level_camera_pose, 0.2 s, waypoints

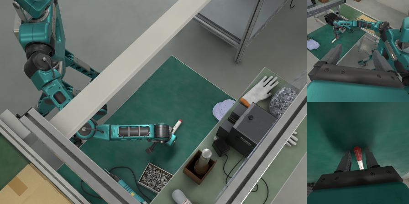R 58 1501 552, 15 97 21, -83 0 56, 42. L -154 1007 1058, -14 52 -84, -98 3 19, 94. Camera 2269, 0 90 44, 100 0 0
R514875388515597521417500556042 L462752514486552416402503519094

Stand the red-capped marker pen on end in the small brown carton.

R514875388515597521417500556003 L461752514
